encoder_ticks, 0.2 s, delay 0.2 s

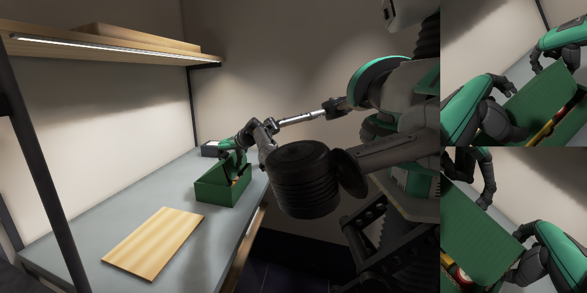R joints 29 69 -43 114 24 -30 53, 542 -250 113, 43 15 -89, 87 18 45, 47, tips 15 16 125, 24 78 125, 6 78 125, -10 41 66, -22 39 60. L joints 73 20 -84 97 29 -55 65, 521 -123 142, 23 -24 -95, -85 42 -31, 67, tips 16 -6 124, 24 -88 125, 7 -87 125, -10 -40 66, -21 -39 60. Torso joints 356. Base. Camera 315 600 441, 30 -91 -30, -95 -29 -8
2373,2833,1559,3342,2316,1704,2653,47,15,16,125,24,78,125,6,78,125,-10,41,66,-22,39,60,2879,2271,1094,3151,2372,1425,2789,67,16,-6,124,24,-88,125,7,-87,125,-10,-40,66,-21,-39,60,356,0,0,2048

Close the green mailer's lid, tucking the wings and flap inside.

2377,2828,1556,3338,2320,1701,2648,46,17,15,125,24,75,125,6,78,125,-10,41,66,-21,39,60,2875,2263,1078,3120,2407,1443,2783,65,14,-8,124,23,-88,125,7,-87,125,-10,-40,65,-21,-39,60,355,0,0,2048
